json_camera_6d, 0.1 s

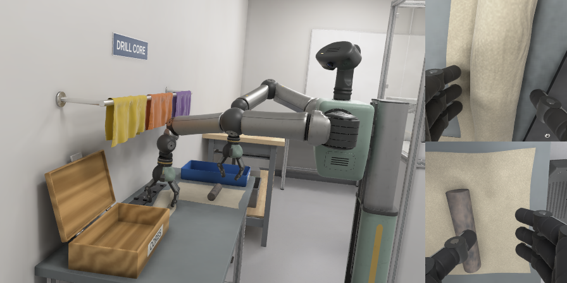R 82 153 1704, -8 98 17, 98 11 -19, 44, tips 0 -32 145, 23 30 147, 0 30 147, -23 30 146. L -205 237 1507, -10 98 17, -99 -10 0, 78, tips 0 48 145, 23 -47 147, 0 -47 146, -23 -47 147. Base. Camera 534, 7 -98 -17
{"right": {"position": [0.082, 0.153, 1.704], "rotation": [0.206, -0.154, 0.966, 0.976, 0.108, -0.191], "gripper": 0.044, "thumb": [0.000, -0.032, 0.145], "index": [0.023, 0.030, 0.147], "middle": [0.000, 0.030, 0.147], "ring": [-0.023, 0.030, 0.146]}, "left": {"position": [-0.205, 0.237, 1.507], "rotation": [-0.017, 0.171, -0.985, -0.995, -0.104, -0.001], "gripper": 0.078, "thumb": [0.000, 0.048, 0.145], "index": [0.023, -0.047, 0.147], "middle": [0.000, -0.047, 0.146], "ring": [-0.023, -0.047, 0.147]}, "base": [0.000, 0.000, 0.000]}

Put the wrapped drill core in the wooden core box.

{"right": {"position": [0.082, 0.153, 1.703], "rotation": [0.206, -0.156, 0.966, 0.976, 0.108, -0.191], "gripper": 0.044, "thumb": [0.000, -0.032, 0.145], "index": [0.023, 0.030, 0.146], "middle": [0.000, 0.030, 0.146], "ring": [-0.023, 0.030, 0.146]}, "left": {"position": [-0.205, 0.240, 1.508], "rotation": [-0.017, 0.171, -0.985, -0.995, -0.104, 0.000], "gripper": 0.078, "thumb": [0.000, 0.049, 0.145], "index": [0.023, -0.047, 0.146], "middle": [0.000, -0.047, 0.147], "ring": [-0.023, -0.047, 0.147]}, "base": [0.000, 0.000, 0.000]}
